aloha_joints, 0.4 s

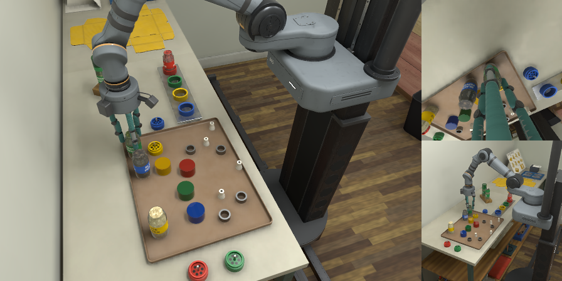R joints 6 -7 50 100 -10 36 -18, 607 -8 75, 0 -1 -100, 19 -98 1, 45. Torso joints 816. Base. Camera 588 718 766, -21 -67 -71, -95 31 0
[0.096, -0.119, 0.866, 1.738, -0.172, 0.624, -0.321, 0.35, 0.816, 0.000, 0.000, 0.000]

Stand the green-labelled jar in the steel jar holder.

[0.111, -0.113, 0.783, 1.778, -0.184, 0.674, -0.330, 0.28, 0.816, 0.000, 0.000, 0.000]
